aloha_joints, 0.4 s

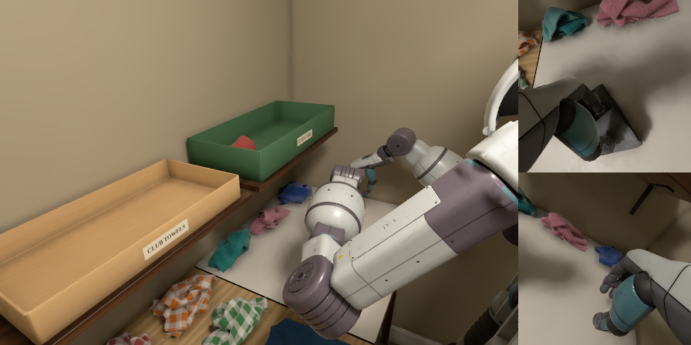R joints -1 15 7 129 16 -82 4, 500 -297 907, 5 0 -100, 100 0 5, 40, tips 21 28 153, 30 88 155, 6 88 155. L joints 46 26 -72 111 37 -101 108, 451 -43 830, -38 -26 -89, -72 -51 46, 26, tips 21 -34 153, 30 -81 155, 6 -81 154. Torso joints 569. Base. Camera 81 824 1518, 57 -71 -41, -79 -61 -5
[0.807, 0.452, -1.251, 1.937, 0.645, -1.768, 1.881, 0.22, 0.021, -0.034, 0.153, 0.030, -0.081, 0.155, 0.006, -0.081, 0.154, -0.013, 0.260, 0.125, 2.248, 0.272, -1.428, 0.072, 0.33, 0.021, 0.028, 0.153, 0.030, 0.088, 0.155, 0.006, 0.088, 0.155, 0.569, 0.000, 0.000, 0.000]

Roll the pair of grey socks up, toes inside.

[0.847, 0.451, -1.325, 1.957, 0.490, -1.809, 1.893, 0.29, 0.021, -0.031, 0.153, 0.030, -0.085, 0.155, 0.006, -0.085, 0.154, -0.013, 0.260, 0.125, 2.248, 0.273, -1.427, 0.072, 0.34, 0.022, 0.029, 0.153, 0.030, 0.088, 0.155, 0.006, 0.089, 0.155, 0.569, 0.000, 0.000, 0.000]
